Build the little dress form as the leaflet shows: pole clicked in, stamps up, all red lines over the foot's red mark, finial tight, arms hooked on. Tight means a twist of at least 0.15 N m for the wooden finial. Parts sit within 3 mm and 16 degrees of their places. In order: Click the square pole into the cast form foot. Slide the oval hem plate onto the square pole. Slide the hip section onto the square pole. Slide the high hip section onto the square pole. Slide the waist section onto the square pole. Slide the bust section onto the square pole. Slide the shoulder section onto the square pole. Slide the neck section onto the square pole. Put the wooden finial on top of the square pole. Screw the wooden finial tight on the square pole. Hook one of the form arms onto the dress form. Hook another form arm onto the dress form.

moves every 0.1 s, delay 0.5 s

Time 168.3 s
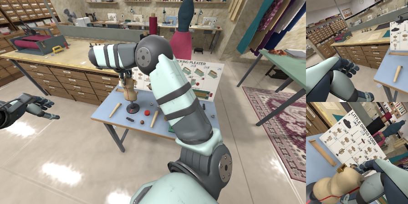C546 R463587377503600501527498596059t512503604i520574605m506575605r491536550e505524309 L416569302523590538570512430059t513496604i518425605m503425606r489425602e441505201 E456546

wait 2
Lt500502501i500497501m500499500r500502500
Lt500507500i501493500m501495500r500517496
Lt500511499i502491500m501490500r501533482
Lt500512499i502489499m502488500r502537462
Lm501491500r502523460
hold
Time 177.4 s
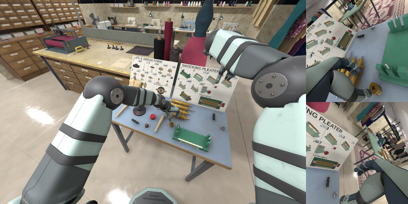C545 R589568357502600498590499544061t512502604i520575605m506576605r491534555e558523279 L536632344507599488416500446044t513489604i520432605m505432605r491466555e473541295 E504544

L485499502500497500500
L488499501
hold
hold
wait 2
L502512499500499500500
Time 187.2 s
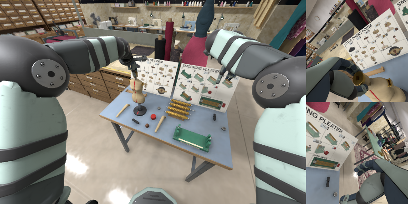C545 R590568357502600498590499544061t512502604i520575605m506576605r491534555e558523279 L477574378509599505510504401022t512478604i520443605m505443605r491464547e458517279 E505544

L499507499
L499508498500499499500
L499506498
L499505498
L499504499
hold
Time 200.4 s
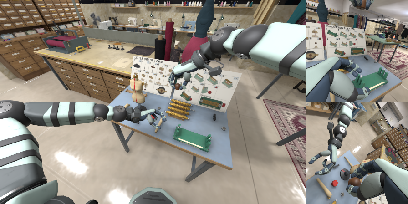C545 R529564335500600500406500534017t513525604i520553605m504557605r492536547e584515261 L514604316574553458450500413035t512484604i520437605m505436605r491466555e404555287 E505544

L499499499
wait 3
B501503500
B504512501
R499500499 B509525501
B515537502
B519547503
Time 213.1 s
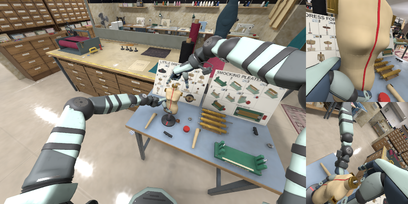C545 R533573352500600499406500533061t513489603i513589604m505537562r492534555e578524275 L534619353573553457450500414052t511491604i518426606m503426605r490427602e437568305 E505544

L502498496
hold
hold
hold
hold
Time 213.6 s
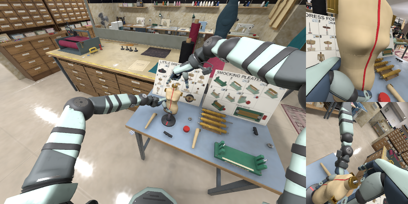C545 R533573352500600499406500533061t513489603i513589604m505537562r492534555e578524275 L534619353573553457450500414052t512491604i518426606m503426605r490427602e437568305 E505544

Lt503488499r500504500
hold
hold
Lt502486499i499504500m501509499
Lt502490500i499503500m501507500r500503500
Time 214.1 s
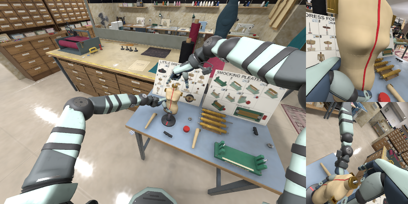C545 R533573352500600499406500533061t513489603i513589604m505537562r492534555e578524275 L534619353573553457450500414052t512491604i518426606m503426605r490427602e437568305 E505544

Lt501497500i500501500m500502500r500501500
Lt500501500i501499500m499500500r500499500
Lm500499500
Lt500501500i500499500m500499500r500499500
Lt500501500i500498500m500499500r500499500
Lt500503500i500496501m500497500r500497500
Lt500508500i500492500m500494500r500493500
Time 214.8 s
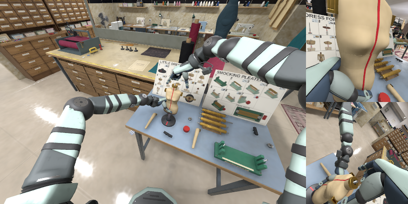C545 R533573352500600499406500533061t513489603i513589604m505537562r492534555e578524275 L534619353573553457450500414053t512491605i517426606m503426605r489427602e437568305 E505544

Lt501513500i500489498m500491500r500491500
Lt501513500i500490497m500492500r500492500
Li500492497r500494500
hold
Li500499500
hold
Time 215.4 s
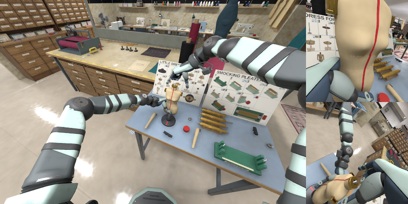C545 R533573352500600499406500533061t513489603i513589604m505537562r492534555e578524275 L534619353573553457449500414066t512497605i518417606m503420605r489420602e437568305 E505544

Li500501500
hold
hold
R500491498t500502501i500498501 L493495502
R500481498 L484490508i500501501
R499471496 L474483514
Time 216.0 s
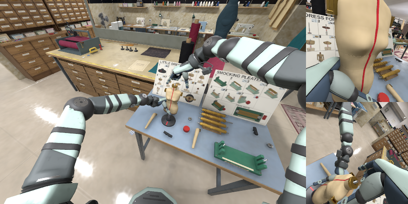C545 R533573352500600499406500533061t513489603i513589604m505537562r492534555e578524276 L534619352573553457449500414081t513508604i518409604m503413605r489413602e437568306 E505544

R498464493 L469475516i500502501
R497458488 L471463513499500501500i500503501
R496455483 L478453508498500502500e490480494
R496455478 L485447501497500502500
R496455475 L488445497497500502500
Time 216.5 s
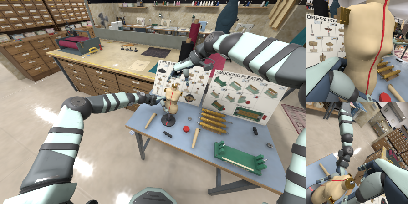C545 R533568352500600499406500533059t513491604i513588604m505537562r492534555e577524275 L530616355573553457449500414081t513508604i518410604m503413605r489413602e435567305 E505544

R496456475 L489446493497500503500
R495457475 L488445490
R494460476 L488447486498500502500
R495464476 L488448483
R496472480 L492449478
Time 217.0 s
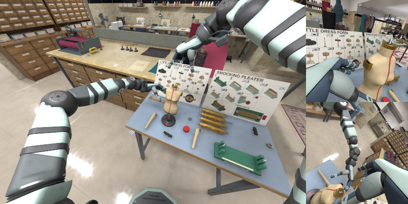C545 R531546345500600499406500533058t513492604i513587604m505537562r492534555e575518270 L518595360572553455449496414081t513508604i518414605m503413605r489413602e429558302 E505544

R497480485 L496451474501500499500
R499490491 L503456471502501498500
L509462470504501497500
L511472474504500496500
L509482480504500497500
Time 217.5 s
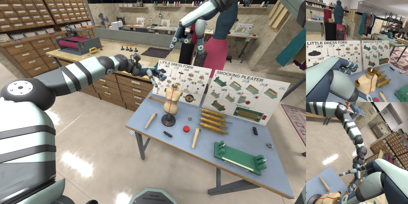C545 R529525333500600500406500533058t513492604i513587604m505537562r492534555e572513263 L512568354570554454450491414081t513508604i518414605m503413605r489413602e425543294 E505544

L505491489
L502496496501500499500
hold
hold
B501501499
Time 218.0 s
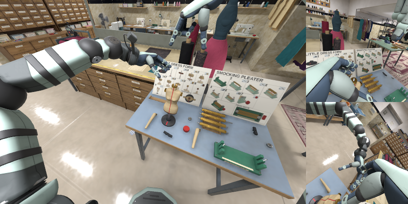C545 R528522331500600499406500533058t513492604i513587604m505537562r492534555e571512262 L515549341573553456450498414081t513508604i518414605m503413605r489413602e419534286 E505544

B505505491
B512513475
B522522458
B530529444
R496501504 B535534435
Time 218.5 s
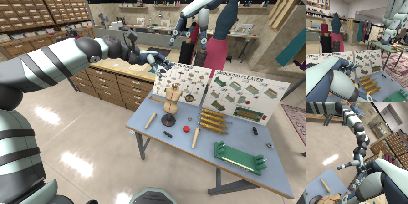C545 R528522331500600499406500533058t513492604i513587604m505537562r492534555e571512262 L516547339573553457449500414081t513508604i518414605m503413605r489413602e418533284 E505544

B536536431
L500499497 B536535433
B531530442
B524523454
B515515470
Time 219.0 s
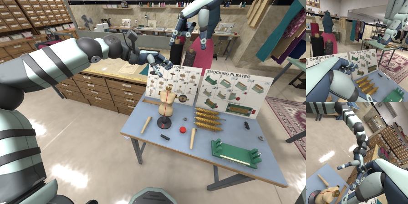C544 R528522332499600499406500533058t513492604i513587604m505537562r492534555e571512264 L515547340573553457449500414081t513508604i518414605m503413605r489413602e418533282 E505544

hold
hold
hold
hold
hold
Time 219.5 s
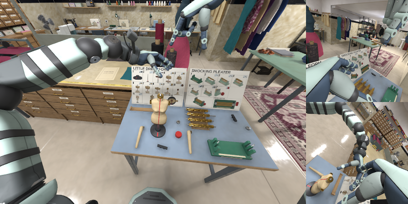C545 R528522330500600499406500533058t513492604i513587604m505537562r492534555e572511261 L516547339573552457449500414081t513508604i518414605m503413605r489413602e419533281 E505544

hold
hold
hold
hold
hold
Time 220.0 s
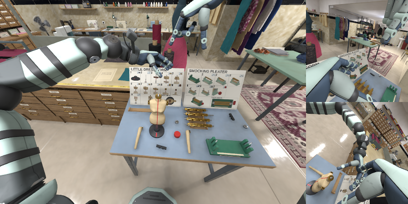C544 R528521331500600500406500533058t513492604i513587604m505537562r492534555e571512263 L515547339573553457449500414081t513508604i518414605m503413605r489413602e418533285 E505544

hold
L500501501501503502500
L499504503503507505500
L498508505505511507500
L496512507507513509500
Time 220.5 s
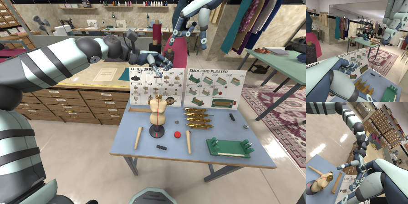C545 R528522331500600499406500533058t513492604i513587604m505537562r492534555e571512262 L516547339573553457449500414081t513508604i518414605m503413605r489413602e418533285 E505544

L495519508508514509500
L495524509508514509500
L494531511508514508500
L493535511509514508500
L493539511509514507500
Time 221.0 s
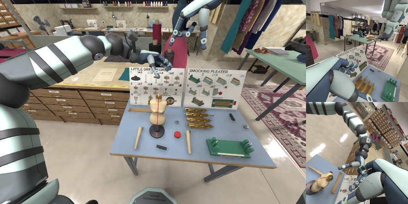C545 R528522331500600499406500533058t513492604i513587604m505537562r492534555e571512262 L514550341564560452440500420081t513508604i518414605m503413605r489413602e422532286 E505544

L493542510509513506500
L493544510508512506500
L493545509509512505500
L494546508509512505500
L494548509509512505500
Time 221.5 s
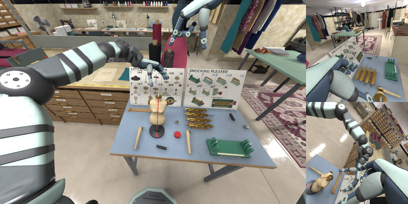C545 R528522331500600499406500533058t513492604i513587604m505537562r492534555e571512262 L510565347541576449422500438081t513508604i518414605m503413605r489413602e431534292 E505544

L494548509508511504500
L494548508508511503500
L494549507509511503500
L494548506509510503500
L494549506509510502500
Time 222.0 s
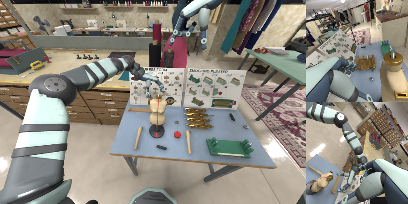C545 R528522331500600499406500533058t513492604i513587604m505537562r492534555e571512262 L506590352522586454410500457081t513508604i518414605m503413605r489413602e438541298 E505544

L495549505509511502500
L495546505509511502500
L496541504509510501500
L497529502507508501500
L498517500506507501500
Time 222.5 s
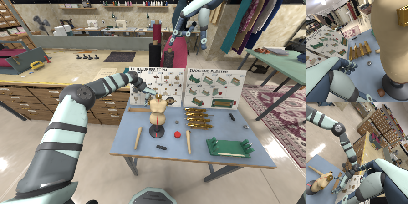C545 R528522331500600499406500533058t513492604i513587604m505537562r492534555e571512262 L502616357509593465403500476081t513508604i518414605m503413605r489413602e445553304 E505544

hold
L500501498
hold
hold
hold
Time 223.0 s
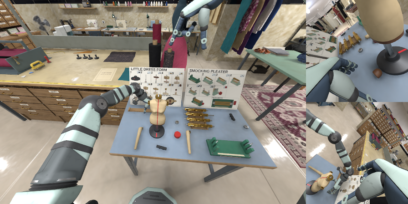C545 R528522331500600499406500533058t513492604i513587604m505537562r492534555e571512262 L500636360501597477400500494081t513508604i518414605m503413605r489413602e450567307 E505544

Li499499500m500506500r501502500
Lt500501500i498498499m500522495r500517500
Lt500502500i496498499m501541479r501542487
Li496498499m502542462r502548466
Lt500501500m502525467r502533456
Lt500501500m501509481r502512467
hold
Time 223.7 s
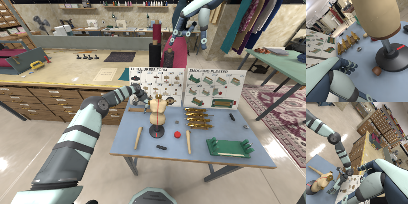C545 R528522331500600499406500533058t513492604i513587604m505537562r492534555e571512262 L500637361500598479400500496081t513508604i517413605m503414605r489413602e451568307 E505544

Lm500501495
Lt500499500i500502500
L501500496503500500500t500495501i500505501
L503502494505499500500t500492501i500508501
L505503490507497500500t500490501i500509501
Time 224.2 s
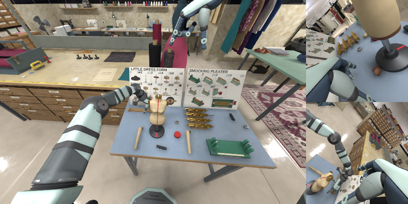C545 R528522331500600499406500533058t513492604i513587604m505537562r492534555e571512262 L500637361501598479400500496061t513510603i513411604m505463567r491466560e451568307 E505544

L506505488509497500500t500490500i500510500
L507506487509497500500t500489500i500510500
L508507487508497500500t500490500i500505500
L507508488506498500500t500495500i500505500
L506511488504499501500t499500500i500501500
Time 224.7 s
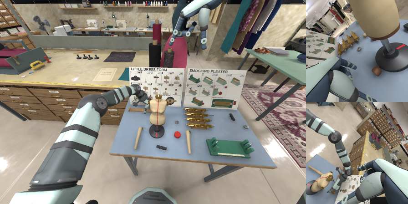C545 R528522331500600499406500533058t513492604i513587604m505537562r492534555e571512262 L501638360501598483400500495053t513506604i513416605m505464562r492466556e450565307 E505544

L504513491t500497500i500506500m500500499r500500499
L502513493t500501500i500502500m501500500
L500512494i500501500e497510503
L500510495t500496500i500505500e497509502
L500507496t500499500i499500500
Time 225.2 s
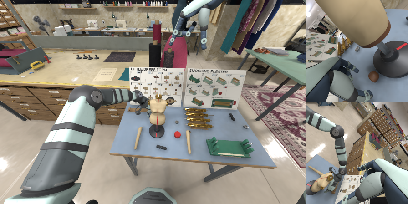C545 R528522331500600499406500533058t513492604i513587604m505537562r492534555e571512262 L505642354501600497401501490032t513491605i513430605m505464562r492466556e451554304 E505544

L500506497t500498500i500502500m499500500
L500503498i500498500
hold
hold
L501499499t500498500i500502500
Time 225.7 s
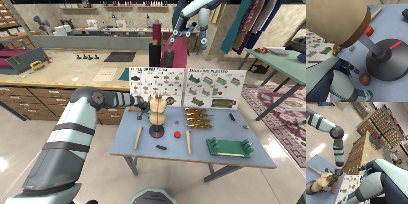C545 R528522331500600499406500533058t513492604i513587604m505537562r492534555e571512262 L506648352500600498401500489030t513491605i513433605m506464562r492466555e451556305 E505544

Lt500495500i500506500
L501500499t500492500i500509500
L501500499t500489500i500510500
Lt500496500i500505500
Lt500496500i500504500
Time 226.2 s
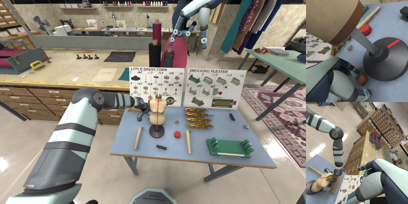C545 R528521331500600499406500533058t513492604i513587604m505537562r492534555e570512262 L506650351500600498401500490028t513489605i513433605m505464562r492466555e451557305 E505544

Lt500499499
Lt500494498i501507498m500500499
Lt500490498i501511497m500500497r500500497
Lt501489498
Li501510497m500500497
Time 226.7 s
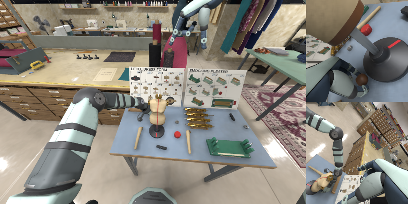C545 R528521331500600499406500533058t513492604i513587604m505537562r492534555e570512262 L506650351500600498401500490014t513480605i513443605m505464562r492466555e452557305 E505544

Lt501489497i502511497m500500497r500500498
Lr500500498
Lm500500497r500500498
L500498500
L499493506m500500498r500500498
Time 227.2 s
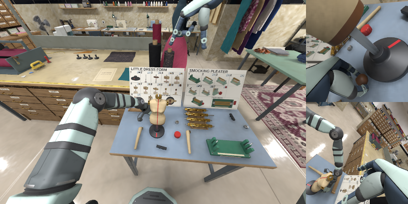C545 R528521331500600499406500533058t513492604i513587604m505537562r492534555e570512262 L506650351500600498401500490011t513478604i513445605m505464559r492466552e452557305 E505544

L498485513
L497473517m500499498r500499498
L496460516499499499500
L497451509496497499500
L498446501491495499500
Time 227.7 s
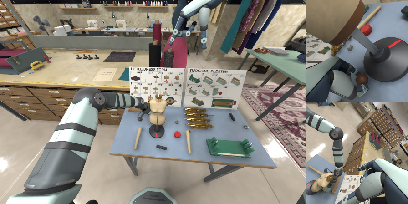C545 R528521331500600499406500533058t513492604i513587604m505537562r492534555e570512262 L506650352500600498401500490011t513478604i513445605m505464555r492466550e452557305 E505544

L499446496488494498500r499499499
L500447495486493497500
L499451494485492497500
L499452494484492497500
L499455493484492496500
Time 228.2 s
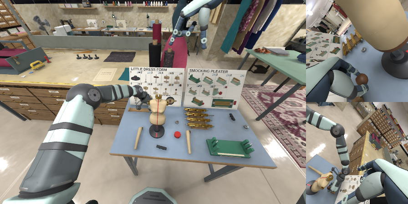C545 R528521331500600499406500533058t513492604i513587604m505537562r492534555e570512262 L505632359501600494401500487011t513478604i513445605m505463553r492465548e450553304 E505544

L500457492484492495500
L499461491484491494500
L499463491484491494500
L499465492484491494500
L499468492484491493500
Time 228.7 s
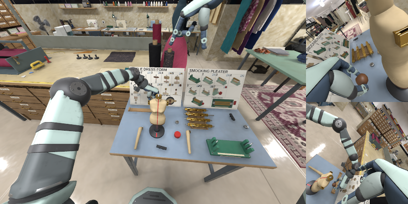C545 R528521331500600499406500533058t513492604i513587604m505537562r492534555e570512262 L505603355510594466404500472011t513478604i513445605m505463553r491464547e444545301 E505544

L499470491484491492500
L499472491485491492500
L499474491485492491500
L499475491485492490500
L499478491485491490500
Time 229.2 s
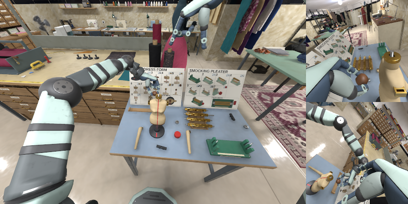C545 R528521331500600499406500533058t513492604i513587604m505537562r492534555e571512262 L505585352525581446409500458011t513478604i513445605m505463553r491464547e440545300 E505544

L499480490486491490500
L499482490486491490500t502490498r500499500
L499484490486491489500
L499488490487491488500
L499491489487491488500
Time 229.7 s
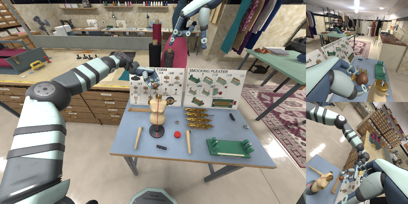C545 R528521331500600499406500533058t513492604i513587604m505537562r492534555e571512262 L506569347548555432418501443011t513478604i513445605m505463553r491464547e428548298 E505544

L500495489487491488500
L501499489488491487500
L501506487490492487500
L502513486491493489500
L505518486494495493500
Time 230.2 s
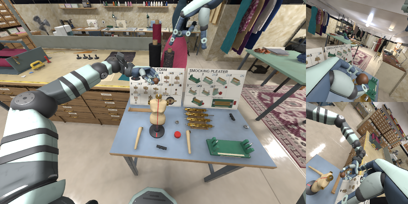C545 R528521331500600499406500533058t513492604i513587604m505537562r492534555e571512262 L506561342568526431429500430011t514478604i513445605m505463553r491463547e415556295 E505544

L507518488e496515499
L506512492e499510500
hold
L501500499
hold
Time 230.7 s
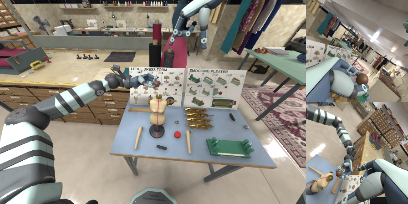C545 R528521331500600499406500533058t513492604i513587604m505537562r492534555e571512262 L507564336579500439439501421011t514478604i513445605m505463553r491463547e406567291 E505544

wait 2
L503503498
L504507498500500501500
L504508498
L502506499
L500504499
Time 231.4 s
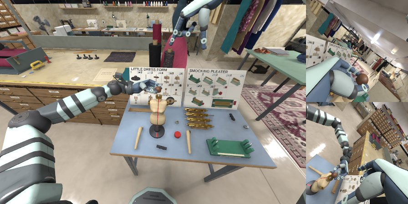C545 R528522331500600499406500533058t513492604i513587604m505537562r492534555e571512262 L508568335579500439439501421011t514478604i513445605m505463553r491463547e405570291 E505544

hold
hold
L501499498
hold
L501500498
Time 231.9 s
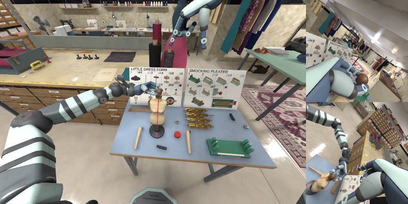C545 R528522331500600499406500533058t513492604i513587604m505537562r492534555e571512262 L510571335579500439439500421011t514478604i513445605m505463553r491463547e405571291 E505544

L501501499
L500503499
L500503499499501500500
L500502498
L501502498
L501502498
L501502498
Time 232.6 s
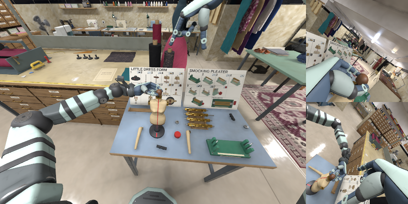C545 R528522331500600499406500533058t513492604i513587604m505537562r492534555e571512262 L510572335579500439439500421011t514478604i513445605m505463553r491463547e405571291 E505544

L501502498
L501503498
hold
L501499498500500500500
hold
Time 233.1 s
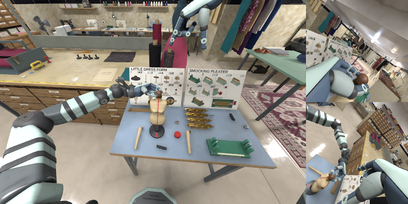C545 R528522331500600499406500533058t513492604i513587604m505537562r492534555e571512262 L509573334579500438438499421011t514478604i513445605m505463553r491463547e406572291 E505544

hold
hold
hold
hold
Lt500490497
Lt500495499i500505499
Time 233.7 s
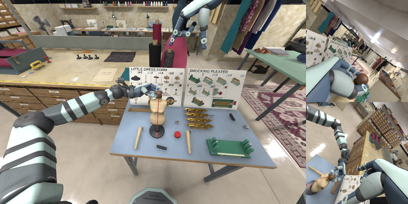C545 R528522331500600499406500533058t513492604i513587604m505537562r492534555e571512262 L509574334579500438438500421011t514478604i513445605m505463553r491463547e406572291 E505544

Lt501500500i500499500
Lt500501500
hold
Lt500501500i501500500
Lt500502500i500499500
Lt500505500i500495500m500500501r500500501
Lt499508500i499491500m500501505r500501504
Lt499508500i499491500m500501506r501502505
Lm500501506r500502506
Lm500500504
Lm500500503r500501503
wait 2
